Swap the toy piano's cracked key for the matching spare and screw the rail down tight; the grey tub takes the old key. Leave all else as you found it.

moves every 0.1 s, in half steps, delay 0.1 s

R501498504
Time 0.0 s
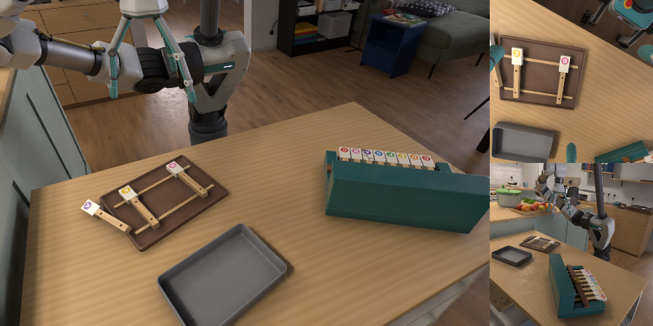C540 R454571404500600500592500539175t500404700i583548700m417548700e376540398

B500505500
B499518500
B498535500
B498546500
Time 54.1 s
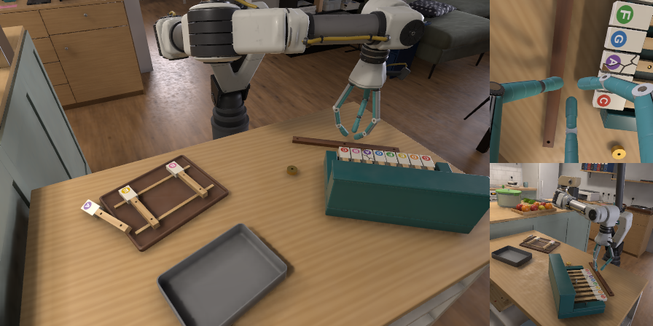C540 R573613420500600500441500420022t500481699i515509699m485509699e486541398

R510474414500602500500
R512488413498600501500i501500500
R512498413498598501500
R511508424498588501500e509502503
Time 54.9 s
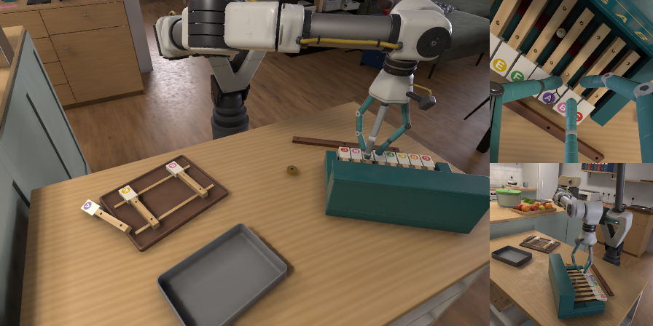C540 R575610395500600500400500507025t500481700i517509699m484509699e486539399

R502504491
hold
hold
hold
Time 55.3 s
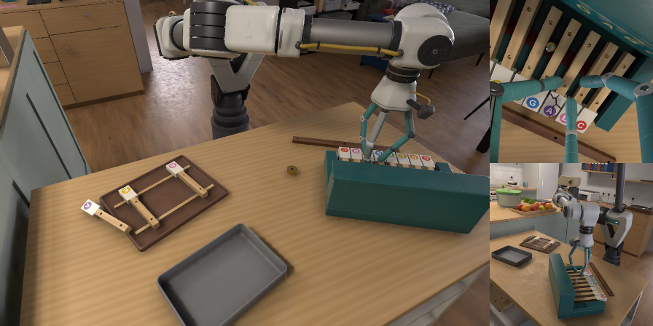C540 R576612392500600500402500518025t500481700i517509699m484509699e487540399

R501510502
R501522502
R501532502
R501534502
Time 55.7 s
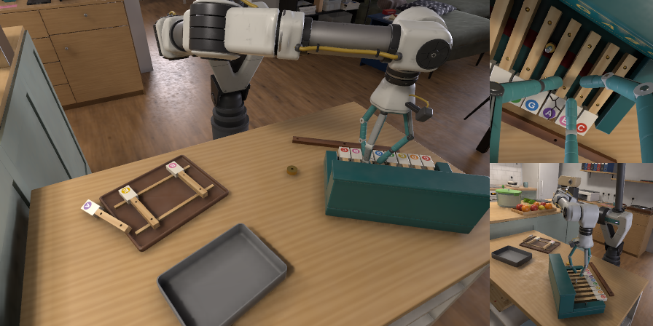C540 R576614392500600500402500518025t500481700i517509699m484509699e487540399

R501530504
R501526504
R501518504
hold
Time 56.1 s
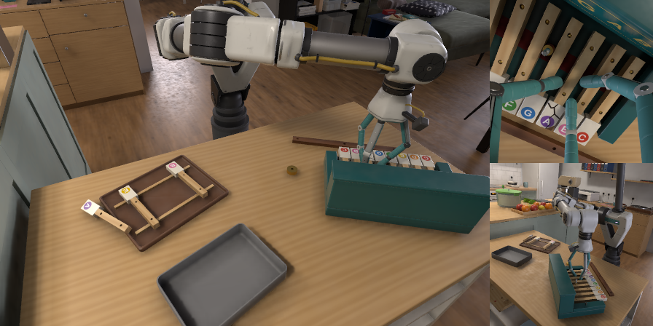C540 R576619392500600500402500518025t500481700i517509699m484509699e487543398

hold
R501500502t500502500i497499500m502499500
Rt500504500i496498500m504498500
Ri496498500
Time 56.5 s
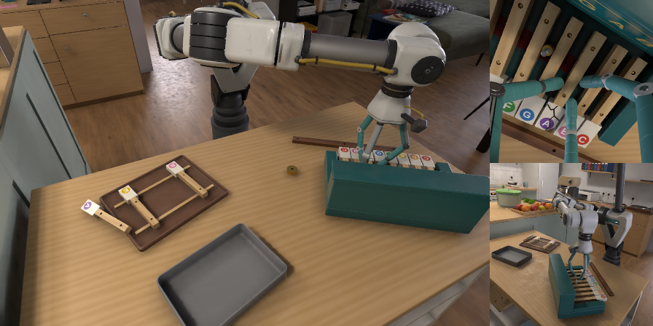C540 R576620392500600500402500518022t500483699i516509699m485509699e487543398

Rt500499500i499500500m500499500
Rt500503499i495497498m504497498
Ri496497498
Rt500505499i496497499m505497499
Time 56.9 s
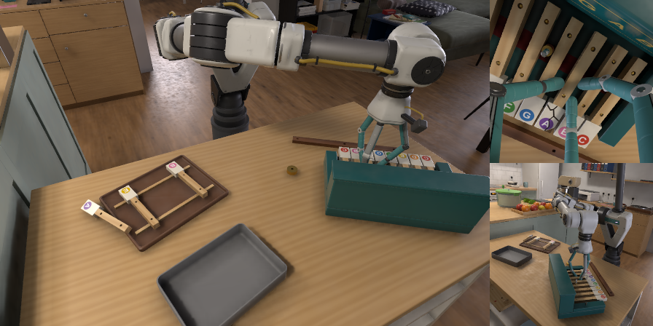C540 R576620392500600500402500518017t500483699i512508699m487508699e487543398

Rm502497500
Rm502497499
Ri498497499
hold
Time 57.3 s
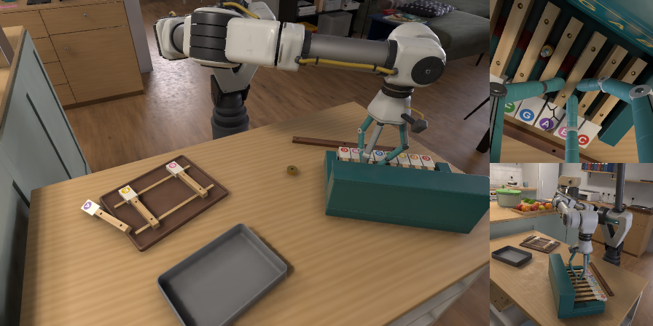C540 R576620392500600500402500518015t500484699i511508699m489508699e487543398

hold
R501480502
R500460506
R501436518498502499500
